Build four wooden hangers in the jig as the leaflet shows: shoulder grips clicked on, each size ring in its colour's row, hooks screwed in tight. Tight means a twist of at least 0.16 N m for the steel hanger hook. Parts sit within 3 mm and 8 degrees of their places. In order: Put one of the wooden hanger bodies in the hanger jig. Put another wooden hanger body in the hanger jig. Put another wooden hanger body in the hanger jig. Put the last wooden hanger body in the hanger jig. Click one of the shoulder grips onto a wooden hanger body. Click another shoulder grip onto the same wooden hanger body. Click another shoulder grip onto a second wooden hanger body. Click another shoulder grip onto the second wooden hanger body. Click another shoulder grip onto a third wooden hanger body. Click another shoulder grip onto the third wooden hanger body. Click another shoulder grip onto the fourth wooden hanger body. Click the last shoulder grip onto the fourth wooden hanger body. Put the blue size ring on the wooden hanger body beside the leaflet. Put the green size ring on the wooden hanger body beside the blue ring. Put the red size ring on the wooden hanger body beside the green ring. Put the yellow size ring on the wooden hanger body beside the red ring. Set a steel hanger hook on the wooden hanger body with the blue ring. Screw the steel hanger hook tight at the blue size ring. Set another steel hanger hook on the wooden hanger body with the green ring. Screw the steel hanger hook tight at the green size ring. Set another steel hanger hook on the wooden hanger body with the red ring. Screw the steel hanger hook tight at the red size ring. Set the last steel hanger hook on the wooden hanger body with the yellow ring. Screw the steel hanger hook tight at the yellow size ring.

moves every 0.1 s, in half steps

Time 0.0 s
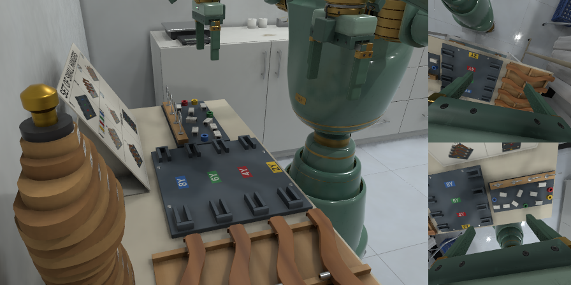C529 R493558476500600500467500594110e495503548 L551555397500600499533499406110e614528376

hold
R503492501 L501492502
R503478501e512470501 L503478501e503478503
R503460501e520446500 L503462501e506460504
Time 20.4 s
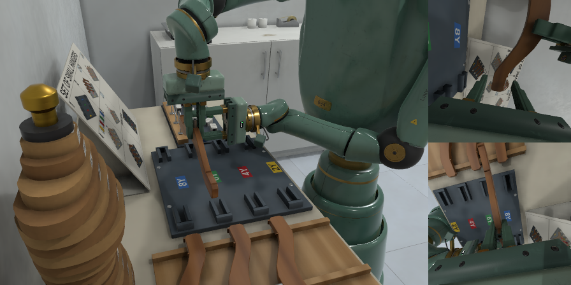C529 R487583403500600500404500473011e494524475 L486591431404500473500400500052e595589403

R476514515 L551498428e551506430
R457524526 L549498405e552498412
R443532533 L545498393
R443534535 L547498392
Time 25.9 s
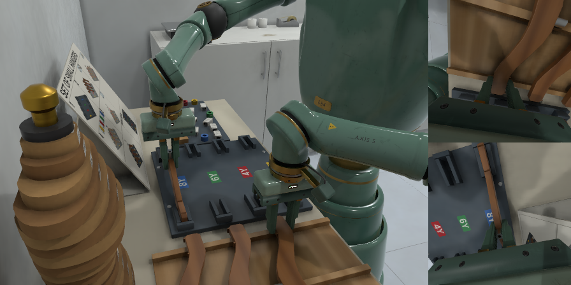C529 R472607412500600499404500473012e495538480 L530618372500600499404500473029e596559344

L500470500
R501498502 L496458500499500507500
R501494502 L487456501496500515500
R501492502 L472464502491500533500
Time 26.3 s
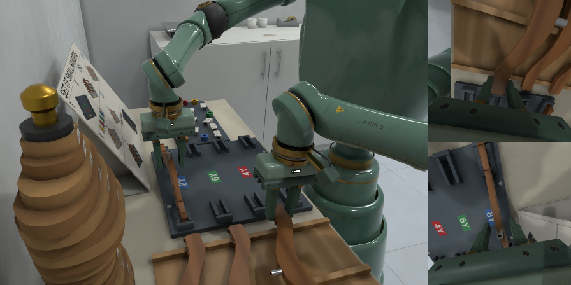C529 R472607412500600499404500473040e495538479 L527609372491599497404490473029e597556342

R500486500 L457476502485500549500
R500464500 L453478502484500556500
R502442499 L452478500483500559500
R510436493 L450478501482500561500
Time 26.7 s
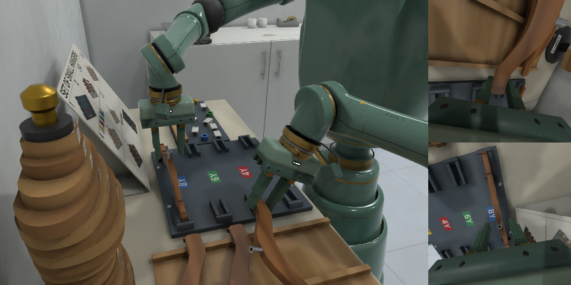C529 R472599412500600499404500473040e493534481 L518605372456589487414454477029e604560343

R517442485 L453476502484500560500
R522452481 L455474503484500560500
R525458478 L455474503484500560500
R527460477 L455472503484500560500
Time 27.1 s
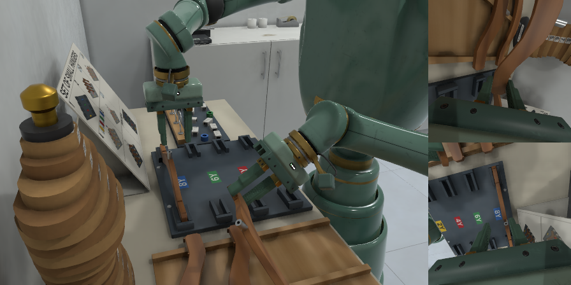C529 R476588408500600499404500473040e493528478 L507600372422559478443419485029e612566347

R527460477 L458470504484500560500
R529460476 L460470505482500561500
R529460476 L462472509483500559500e501542550
R527460477 L466478527486500546500e487540552
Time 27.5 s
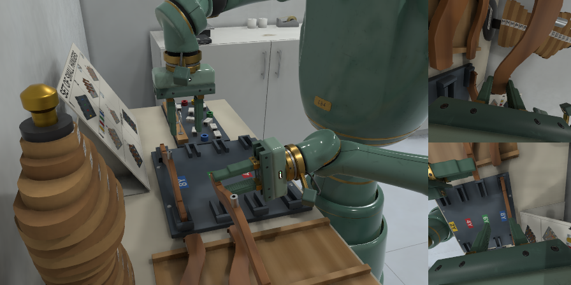C529 R483578401500600499404500473040e494523474 L497593374404512473489401498029e614575356

R527460477 L470486549491500533500e475540556
R527460477501500502500 L473494574495500518500e466538560
R526462479 L472498592e460534562
R521468484 L473498598e458528566
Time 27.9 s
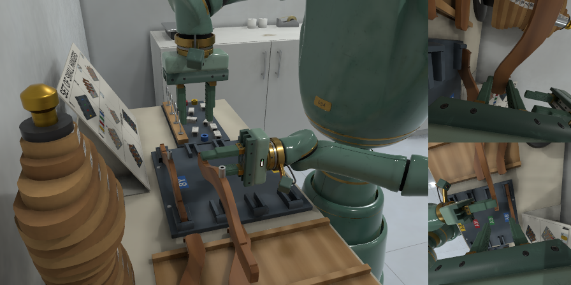C529 R489570396499600500404499473040e497518469 L490592391404500473500400501029e607583369

R515478489 L472500601e457524568
R508488494 L472500601e458520572
R504496498 L474500600e459516574
L475500598e459510574
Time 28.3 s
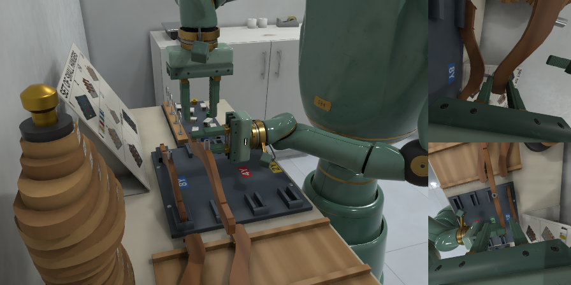C529 R490568395499600500404499473040e498516467 L485592410404500473500400501029e598587385

L474500596e459504574
L477500583e464500565
L482498570e470498554
L489500547
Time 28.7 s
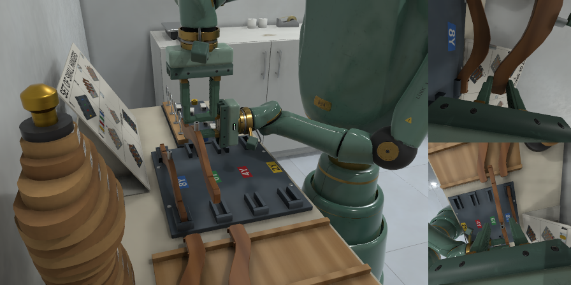C529 R490568395499600500404499473040e498516467 L480592429404500473500400500029e590588400

L495500527
hold
L499498503
hold
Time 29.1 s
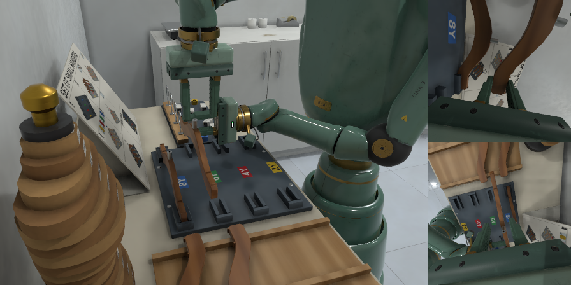C529 R490568395499600500404499473040e498516467 L479592433404500473500400500029e588587403

L500500500498500501500
hold
hold
L503498501
hold
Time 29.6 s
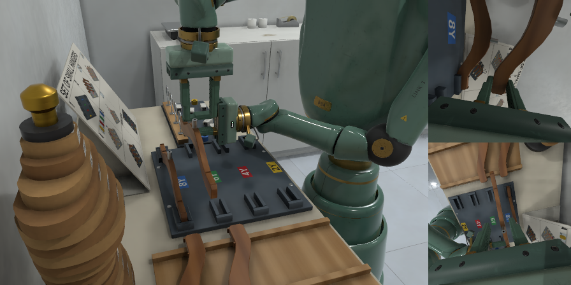C529 R490568395499600500404499473040e498516467 L479592433404500473500400501029e588587403

R501502502
R497510508500502500500
R494522516
R490538527
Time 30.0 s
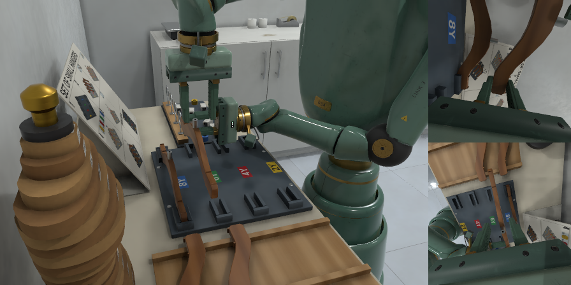C529 R489569396499600500403499474040e497518469 L479592433404500473500400501029e588587403

R489548534499502498500
R491548528
R493542519 L500498500
R497532508
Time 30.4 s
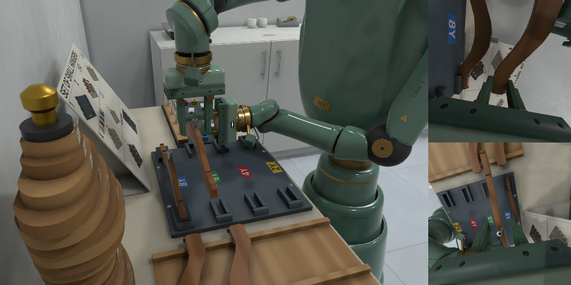C529 R487581403500600499403500475040e494524475 L479592433404500473500400501029e588587403

R501522502
hold
R501502502
R501500502501500502460
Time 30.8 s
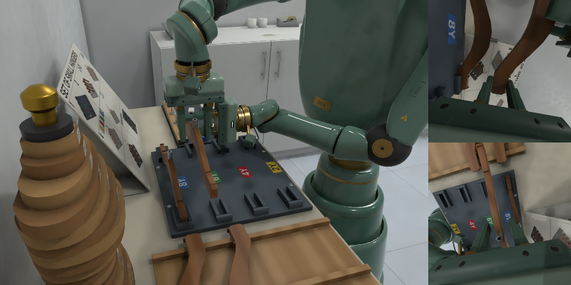C529 R487584403500600499403500475040e494526475 L479592433404500473500400501029e588587403

hold
R502498499
hold
hold
hold
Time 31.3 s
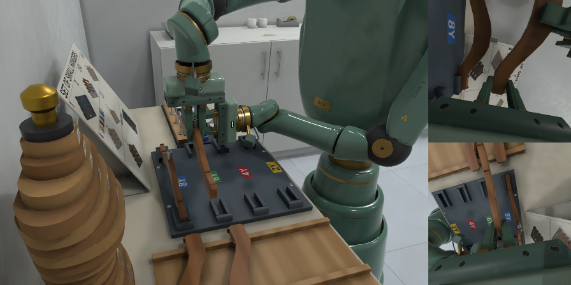C529 R487584403500600500403500475011e494526475 L479592433404500473500400501029e588587403

L501500502500500500523
hold
hold
hold
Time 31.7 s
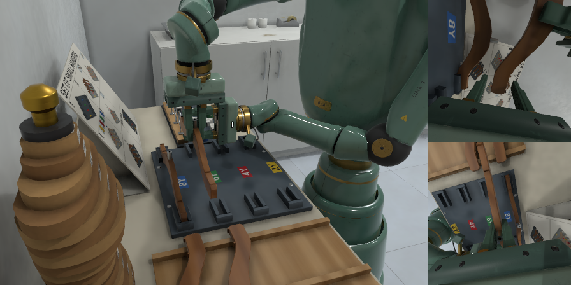C529 R487584403500600500403500475011e494526475 L479592433404500473500400501052e588587403

L509500500
L520500504
R501498502 L533498496
L547498474
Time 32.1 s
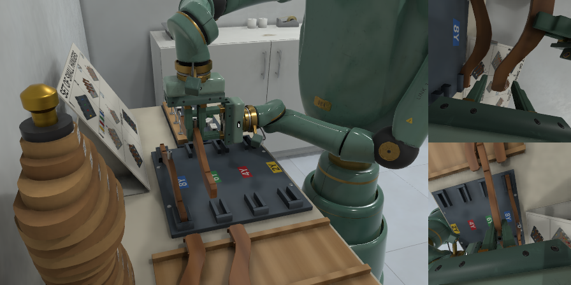C529 R487584403500600500403500475011e494526475 L484592432404500473500400501052e592589402

R499498507 L554500444
R500496513 L551498415
R498496519 L548498399e556492412
R495496522 L548498394e557484408
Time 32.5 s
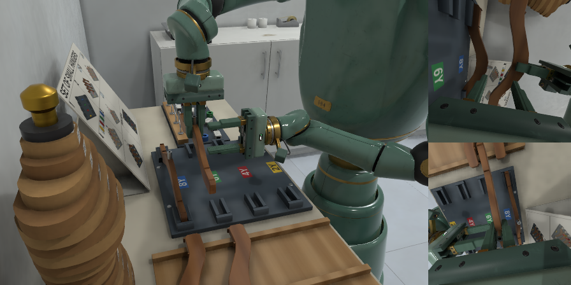C529 R487583406499600500403499475011e492526478 L494592416404500473500400501052e604589387

R495496522 L548498390e561476412
R495494522500498500500 L548498390e561468417
R497494523 L547496392e558462420
R496494524 L548498394e558456425
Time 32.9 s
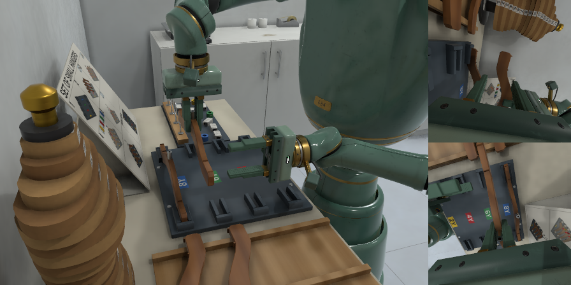C529 R485582411499600499403499474011e490525483 L506591389404500473500400501052e618582367

R495498522 L546498395500498500500e556450430
R501500522 L546498395e554444436
R512514521 L541502406501498493500
R528536518500498500500 L526504428505500482500
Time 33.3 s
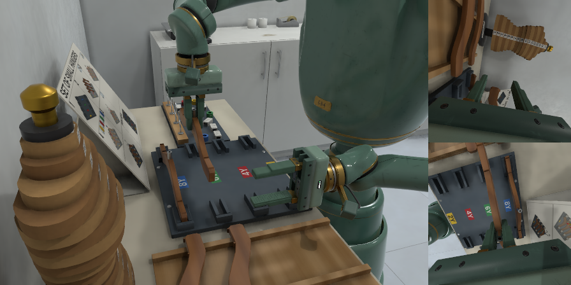C529 R487585416499600499403499474011e488526488 L515592367404504473495400500052e629570353

R534550515 L510508456509500467500
R527550510 L493512481513498452500
R515546504 L485516500516498444500
R505542502499500498500 L485518507517500441500
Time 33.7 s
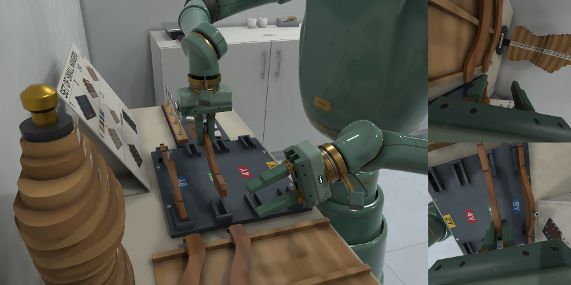C529 R491596417499600500404499473011e489533489 L513595363412541474461409489052e626561344

R500534500 L488518508516500440500
R500524500 L491518509518500439500e423474476
R503514501 L493516508518500439500
R501506502 L493512508518500439500
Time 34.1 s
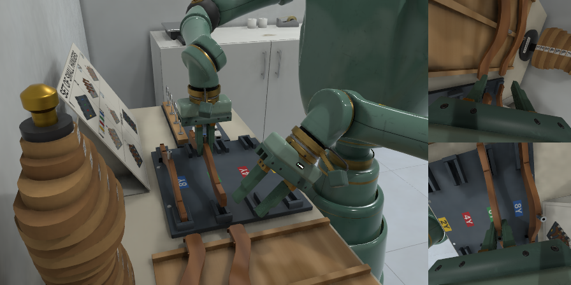C529 R492601417500600499404500473011e490536489 L511598364440578481425437479052e610556340

L493510508518500439500
R500498500 L494510507518500439500
L494508507517500441500
L494506507516498444500
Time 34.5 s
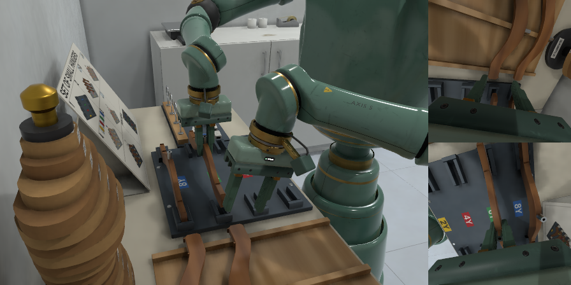C529 R491601417500600499404500473011e490537489 L510600366480598493406479474052e590552341

L496512506514498454500
L498526505508500470500
L501532502504500485500
L500528500502498495500
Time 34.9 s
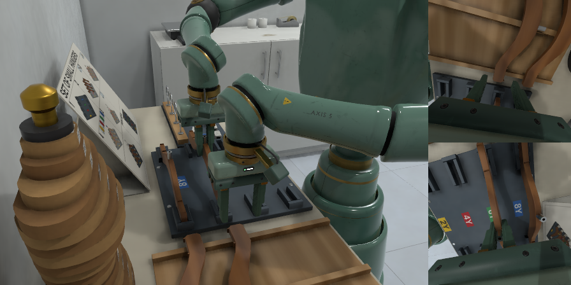C529 R491601417500600499404500473011e490537489 L509606366500600499404500473052e579550346

L502520499
L501510502
hold
hold
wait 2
